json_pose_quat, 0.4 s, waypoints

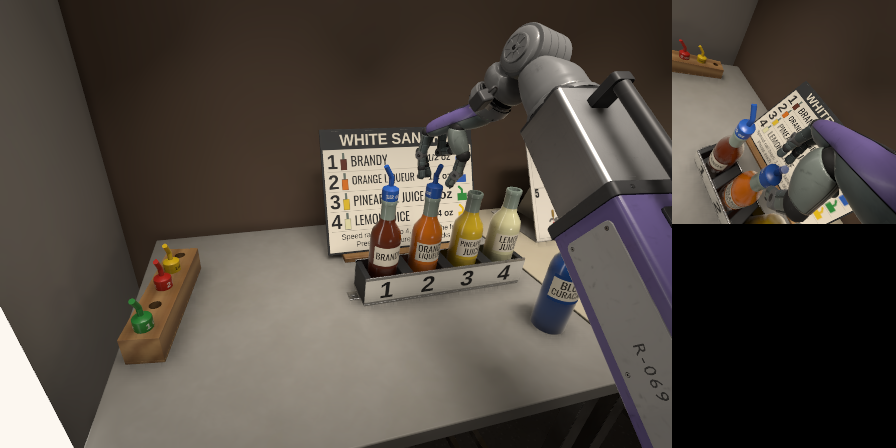R 598 210 249, 0 0 -100, 71 71 0, 41, tips 15 20 122, 24 76 123, 6 75 123, -8 29 70, -17 30 61. Base. Camera -30 328 466, 88 9 -46, 11 -99 3
{"arm": {"position": [0.598, 0.210, 0.249], "rotation": [0.002, 0.382, 0.924, -0.002], "gripper": 0.041, "thumb": [0.015, 0.020, 0.122], "index": [0.024, 0.076, 0.123], "middle": [0.006, 0.075, 0.123], "ring": [-0.008, 0.029, 0.070], "little": [-0.017, 0.030, 0.061]}, "base": [0.000, 0.000, 0.000]}

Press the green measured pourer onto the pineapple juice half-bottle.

{"arm": {"position": [0.584, 0.237, 0.301], "rotation": [-0.002, 0.360, 0.933, -0.003], "gripper": 0.043, "thumb": [0.015, 0.018, 0.122], "middle": [0.006, 0.076, 0.123], "ring": [-0.009, 0.031, 0.074], "little": [-0.017, 0.031, 0.065]}}
